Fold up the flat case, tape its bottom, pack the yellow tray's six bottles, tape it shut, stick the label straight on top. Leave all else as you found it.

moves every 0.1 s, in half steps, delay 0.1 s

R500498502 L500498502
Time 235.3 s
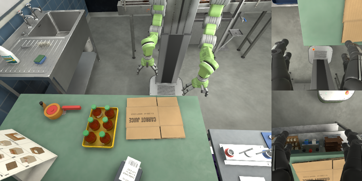C555 R512700433500600500600500492126t518426647i518574647m482574647r482426647e530661505 L591700384500600500400500508126t518574647i518426647m482426647r482574647e615653456

R500494502 L500492502
R500480502e500482498 L500480502e500482498
R502464502e500466498 L502464502e500466500
R502454502e500458498 L503454504e500458498
R501456504e500458498 L501456504e500458500
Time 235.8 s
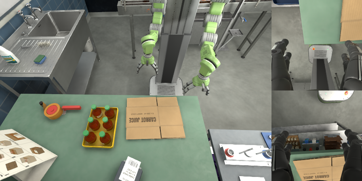C555 R512694433500600500600500492126t518426647i518574647m482574647r482426647e530654505 L591693384500600500400500508126t518574647i518426647m482426647r482574647e615646456

R500466502e500464500 L500468502e500462500
R500484502 L500484502
hold
hold
hold
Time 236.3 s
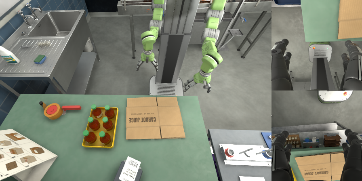C555 R512689433500600500600500492126t518426647i518574647m482574647r482426647e530650505 L591689384500600500400500508126t518574647i518426647m482426647r482574647e615642456

hold
R487498494500494508500 L521496490495496495500t500498500i500502500m500502500r500498500
R466496484497484517500 L544494475488492490500t500492500i500508500m500508500r500492500
R436490465496470533500 L578488451478486482500t500488500i500512500m500512500r500488500
R410480446495456548500 L613482430468480471500t500489500i500511500m500511500r500489500
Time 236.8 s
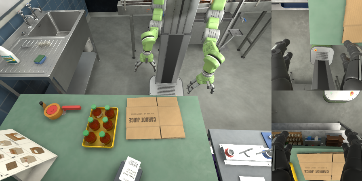C555 R504689429487599498599513504126t518426647i518574647m482574647r482426647e529650502 L600688378508599492400508502117t518567647i518434647m482434647r482567647e616642455

R390462425497446562500 L645466416459476465500t500491500i500511500m500511500r500489500
R383442408499440571500 L667452414452474462500t500494500i500511500m500511500r500489500
R389418395502438577500 L681434421450474461500t500496500i500504500m500504500r500496500
R403400386507438578500 L687422432450474461500t500495500i500504500m500504500r500496500
R422382378509440580500 L687408446450476461500t500501500i500505500m500505500r500495500
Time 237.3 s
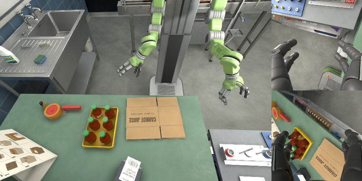C555 R473671403437575479558564551126t518426647i518574647m482574647r482426647e527650488 L646674355544580460411534470094t518556647i518445647m482445647r482555647e625645454

R438370375511442581500 L682402460450480461500t500489501i500524499m500524499r500476499
R458358374514444583500 L670394474452484462500t500499500i500501500m500501500r500499500
R477352376514448585500 L656390483454490462500t500493500i500506500m500506500r500494500
R497348385516452586500 L636388489456496463500t500502499i500489500m500489500r500511500
R515350393519454588500 L615390493456500463500
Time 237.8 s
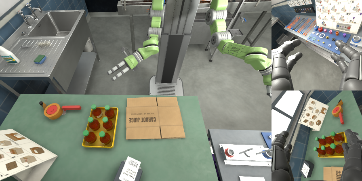C555 R463628365418516445465562571126t518426647i518574647m482574647r482426647e525646472 L693642346572535440431542442081t518550647i518453647m482453647r482547647e636647455

R532358409519458588500 L586392492459508465500
R544368420519464590500 L557396489463514466500
R557384436519468592500 L521402480466522470500
R566402451519470592500 L491412471468532471500
R576422461520472594500 L461422465472538473500
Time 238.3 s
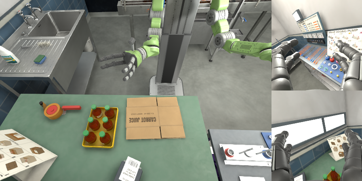C555 R476598347441474424421504561126t518426647i518574647m482574647r482426647e524642466 L702618341565498424432542440087t518552647i518449647m482449647r482551647e642649457

R582440470517476590500 L443434466477540474500
R564464484512484563500 L451456477485530483500
R539486493507490535500 L470478489492518491500
R526494497502492524500 L477490494497514494500
R524496499502494522500 L478490494497512494500
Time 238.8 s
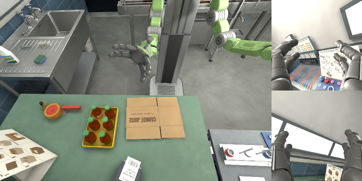C555 R491589341470458414424456548126t518426647i518574647m482574647r482426647e523641467 L691608334544481412425545452087t518552647i518449647m482449647r482552647e642649458

R524494499504494520500 L478488494497512494500
R524494498504494520500 L479492496497512494500
R522494498504494520500 L479490496497510496500
R522494500504494520500 L480494492499510496500
R524494499502496520500 L480490492497510494500
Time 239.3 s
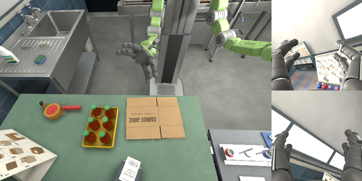C555 R499588340483457411433440542126t518426647i518574647m482574647r482426647e523640468 L685606331534477409422548459087t518552647i518449647m482449647r482552647e643647458

R524496498502496520500 L481492495497510496500
R526498499504494520500 L475490499499512496500
R527500501504494520500 L474494503501514496500
R525502503502494520500 L472494505501516496500
R527506501502494520500 L471498506501518496500
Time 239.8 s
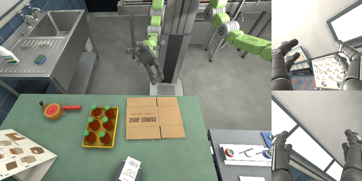C555 R506589339494457410442428538126t518426647i518574647m482574647r482426647e523640468 L680605330527475407421550464087t518552647i518449647m482449647r482552647e641626462

R528500499502494520500 L465496500501518496500e499432506
R528502499504494520500 L471500495501514496500
R528504499504494520500 L475498495499512496500e501498494
R528504499502494520500 L475496497499512496500e499500496
R537506503503492526500e499506494 L465500498501516496500e501500496
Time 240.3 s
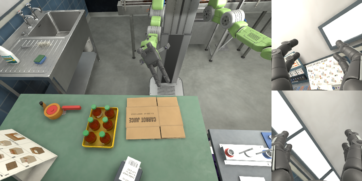C555 R514590338507459409455417534126t518426647i518574647m482574647r482426647e523640467 L672604329513475404419553475087t518552647i518449647m482449647r482552647e641618463

R576522506506484554500 L424502498504532491500e499496496
R614546509507476580500 L386516499510548486500e497498496
R627568517505470591500e505498495 L367534505515554485500e495506495
R625584525503466593500e506490497 L366546513519556484500e495514493
R615598537501462593500e504490497 L368558525526556485500e495522493
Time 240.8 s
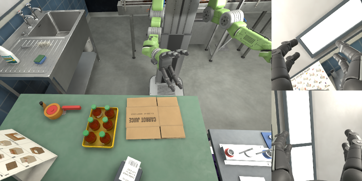C555 R543605341547483413513404526126t518426647i518574647m482574647r482426647e525641468 L642611329472486405423563513087t518552647i518448647m482448647r482552647e639619463

R603608548501458593500e507496493 L372570536532554484500
R586614557501454591500 L383578547535552481500
R569618564499450590500 L391584557537550479500
R550622572498448588500 L407592568540546476500
R529620576498446586500 L423594576544544473500
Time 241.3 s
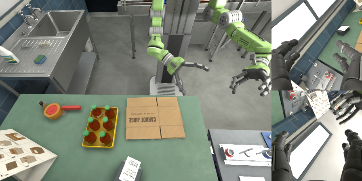C555 R566638357572535439567441546126t518426647i518574647m482574647r482426647e527641468 L611634342434523429452561564087t518552647i518448647m482448647r482552647e637617463

R507616580499442584500 L442596582545540471500
R487610582501440583500 L459596587547536469500
R462600580503438581500 L481594591548530464500
R441588578507436578500 L501588591548526461500
R423572576510434575500 L521582592547522457500
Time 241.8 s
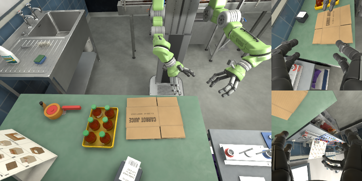C555 R559668378549583475556491582126t518426647i518574647m482574647r482426647e530640468 L603662366432567469490534594087t518552647i518448647m482448647r482552647e635617463

R409558570512436573500 L539572586544518455500
R407538558512442565500 L549558576539514458500
R415522546514450554500 L549544564531510462500
R439508532511464539500 L537528546521506472500
R463502519507480525500 L524514528513504483500
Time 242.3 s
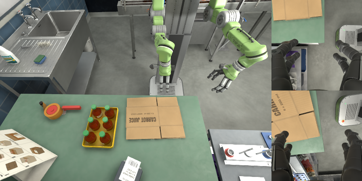C555 R536677393506600498512501599126t518426647i518574647m482574647r482426647e531639468 L615677385459591500507503600087t518552647i518448647m482448647r482552647e633616462

R481500510504490511500 L510504512507502493500
R495500505
hold
hold
R500498502
hold
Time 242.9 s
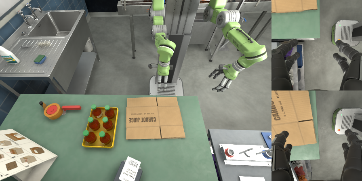C555 R534678394501600500508500600126t518426647i518574647m482574647r482426647e532638468 L616678386462593503508500600087t518552647i518448647m482448647r482552647e633616462

R501498504 L499496504
L499496506
R499496504
hold
hold
R500500502 Le499506496
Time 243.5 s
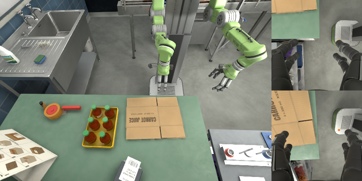C555 R534677394501600500508500600126t518426647i518574647m482574647r482426647e532638468 L616677387462592503508500600087t518552647i518448647m482448647r482552647e633617462

B502497501
B508490503
L496498501 B515480506
R491502498500500500500 B523471508
B529463510
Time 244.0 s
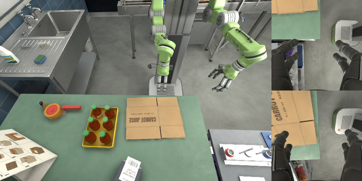C555 R531677390500600500506500600126t518426647i518574647m482574647r482426647e524638461 L613677384461592502506500600087t518552647i518448647m482448647r482552647e626617457

B534456512
B537451513
B540450514
B540450514
B538452514
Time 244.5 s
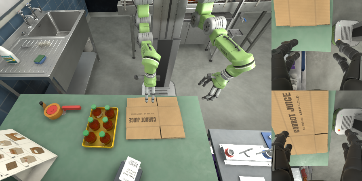C555 R509678369500600500502500600126t518426647i518574647m482574647r482426647e501638440 L592677367462593501502500600087t518552647i518448647m482448647r482552647e602617441

B534456513
B530462511
B525468509
B518477506
B510487504
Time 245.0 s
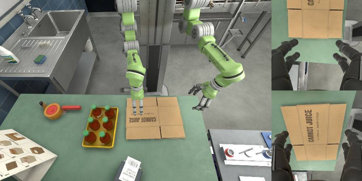C555 R493678351501600500498500600126t518426647i518574647m482574647r482426647e484638424 L576677352462593499497500600087t518552647i518448647m482448647r482552647e585617429

hold
hold
hold
hold
hold
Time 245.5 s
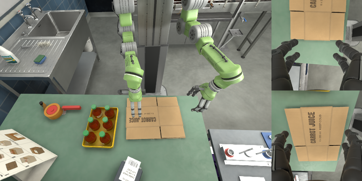C555 R493677350500600500497500600126t518426647i518574647m482574647r482426647e483638423 L576677352462592499497500600087t518552647i518448647m482448647r482552647e584617428

hold
hold
hold
hold
hold
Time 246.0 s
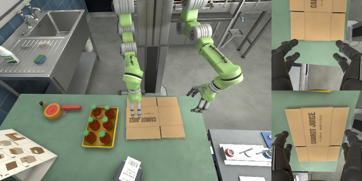C555 R492678349500600500497500600126t518426647i518574647m482574647r482426647e483638423 L575678351462593499497500600087t518552647i518448647m482448647r482552647e584617428

E503502
E515509
E525516
E525517
hold
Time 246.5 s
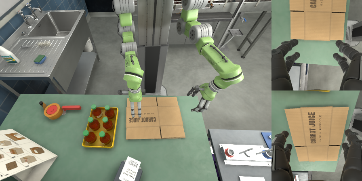C555 R492678350500600500497500600126t518426647i518574647m482574647r482426647e483638423 L575677351462592499497500600087t518552647i518448647m482448647r482552647e584617428

hold
hold
hold
hold
hold
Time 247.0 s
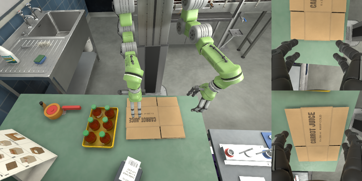C555 R492677350500600500497500600126t518426647i518574647m482574647r482426647e483638423 L575677351462592499497500600087t518552647i518448647m482448647r482552647e584617428

R502502502
R520514502 L500500502494500500500
R542530505e516504504 L502502504488500500500e498536520
R568550508e524514503 L504506508482500500500e500530514
R588566508500498500500e516512500 L504508512478498499500e493550544
R592572506 L504506510476498497500
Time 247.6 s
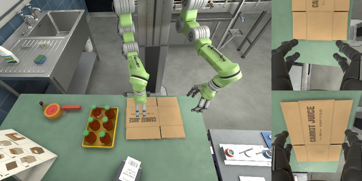C555 R504686350500600500497500600126t518426647i518574647m482574647r482426647e488640424 L576678351462592490497510599087t518552647i518448647m482448647r482552647e583625435

R584578508 L502508510480500498500
R560580503 L502502504484500500500
R534588503 L500506504490500500500
R514590502
R502584502
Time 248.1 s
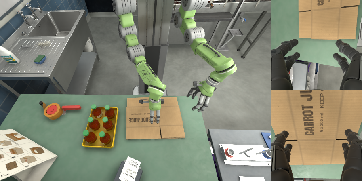C555 R520708351500600501496499600126t518426647i518574647m482574647r482426647e493647423 L577680352463590476496524597087t518552647i518448647m482448647r482552647e582631443

R498564502
R498542504
R498520504
R500516506
R512516504
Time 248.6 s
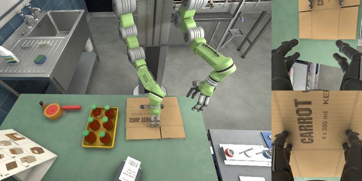C555 R521719351500600500496500600126t519426647i518575646m482575646r482426647e493649422 L576680353463590476496524597087t518552647i518448647m482448647r482552647e582631442

R528516505
R542516505i500498501m500498501
R548516505
R532516507i500496502m500496502
R512512508
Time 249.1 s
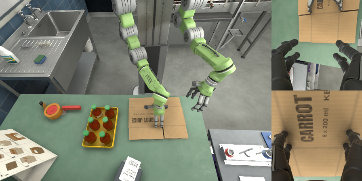C555 R529719350500600500496500600126t519425646i518576646m482576646r482425646e497647420 L576680353464590476497524597087t518552647i518448647m482448647r482552647e582631442

R502496508t499502501i500495502m500495502
R498478506t499505501i500494501m500494501r500504501
R486460504500500500500t500510501i500491500m500491500r500510501 L498508502502500500500
R468454503500500504500t500511500i500489499m500489499r500512500 L498520504504500500500
R436470500500500506500t500510499i500490499m500490499r500511499 L498534504508500500500
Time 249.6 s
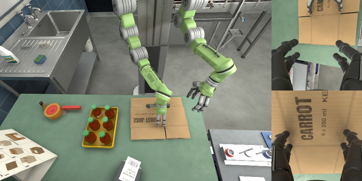C555 R527713350499600500496500600115t518434647i518565647m482565647r482434647e496647421 L577682352463590478496523597087t518552647i518448647m482448647r482552647e582631442

R408490498500500508500t500508499i500489499m500489499r500510499 L498546502510500500500
R394500497500500510500t500506500i500490500m500495500r500511500 L498554500512500500500
R392502497500500512500t500505500i500495500m500495500r500505500 L498558500512500500500
R394502497500500512500t500506500i500496500m500496500r500505500 L498560500512500500500
R396502499500500512500t500502501i500488501m500487501r500512501 L500560502514500498500
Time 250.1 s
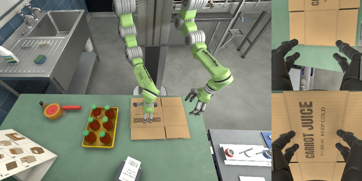C555 R502712350491600500496500600094t518444647i518554647m482556646r482446647e487649425 L576696352462592487497513599087t518552647i518448647m482448647r482552647e583634435

R396502499500500512500t500518501i500466497m500465497r500535497 L500558502514500498500
R398500499500500512500t500501500i500501500m500500501r500499500 L500554502512498500500
R418500500500500510500t500499499m500509500 L500544502508498500500
R440500501500500508500r500481500 L500532502506500500500
R468500501 L500516502
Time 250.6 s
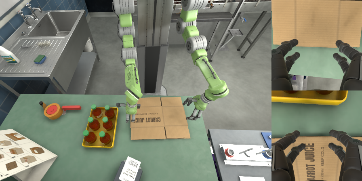C555 R477712349482598500496500600082t518449647i518547647m482547648r482453647e481651426 L576710353462593498496501600087t518552647i518448647m482448647r482552647e584637428

Rm500503499
hold
L500498502
R500500502 L500502502
R496514502 L496514502
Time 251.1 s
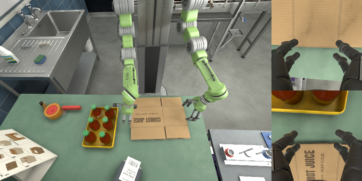C555 R474712349481598500496500600088t518448647i518552647m482552647r482448646e480651426 L577712353462593498496500600087t518552647i518448647m482448647r482552647e584637428

R492528502 L494528502
R492536502 L494536500
R496536500 L496536502
R498530502 L498528502
R500518504 L498518504
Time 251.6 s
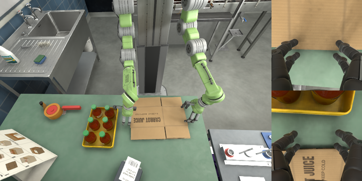C555 R473720348481598500496499600088t518448647i518552647m482552647r482448646e480653426 L575719352462593498496500600087t518552647i518448647m482449647r482552647e584640426

R500512504
L498514506m500499500
Rr500500501
Rm500500501
R502510504 Lr500499501
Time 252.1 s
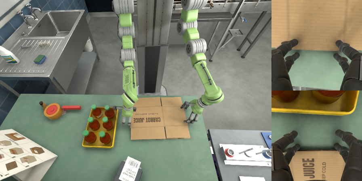C555 R473721348482598499496500600088t518448647i518552647m482553646r482449646e480653425 L575720352463593498496500600087t518552647i518448647m482448646r482553646e584640425

R504506506 L496508504
R508500506 L492502504
R512500504r500499501 L488502504r500498501
R512500502 L488502504
R508500504 L490502506
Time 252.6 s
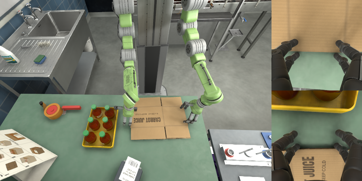C555 R475720348481598499496500600088t518448647i518552647m482552647r482447647e481653426 L574720352463593498496500600087t518552647i518448647m482447647r482553646e584640426

R506500504 L490500506m500501500
R504502504500500492500r500501500 L492496504500500506500
R504502502500500486500 L494490502500500510500
R504502502500500486500r500502499 L496482502500500510500
R504500504500500490500 L494478502498500510500
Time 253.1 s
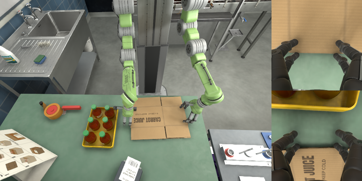C555 R475721348488599499496500600088t518448647i518552647m482552647r482447647e479653426 L574718352459591499496500600087t518552647i518448647m482447646r482552647e584639426

R506500504500500492500 L492480504498500510500m500502501
R508500502500500492500 L492480504500500510500
R510500502500500492500r500501500 L488478502500500512500
R512500502500498492500 L486476502500500512500m500503500r500498500e504500498
R514498502 L482476502500500510500e500504502
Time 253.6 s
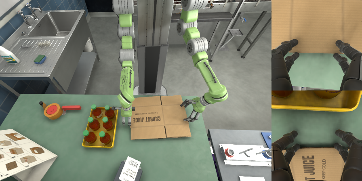C555 R474721349493600500496500600088t518448647i518552647m482552647r482448646e478653426 L573712352453588498496500600087t518552647i518448647m482447647r482553647e586638427

R516498502 L478472501e496502502
Rm500500499 L472460501r500497501e492494504
L468452503r500496501
L462442501
L458436501
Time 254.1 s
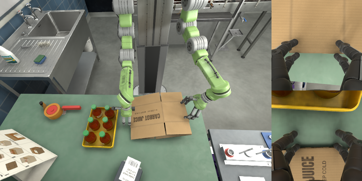C555 R474721349493600500496500600088t518448647i518552647m482552646r482448646e478653426 L570700352452588498496500600087t518552647i518448647m482448646r482554646e584635428

R512498500 L452432501m500502501r500495501
R510498500500500496500r500502500 L448432501
L444436503r500494501e484486504
R508498502e502500496 L442440503m500502501e484502502
L438444500e482502498
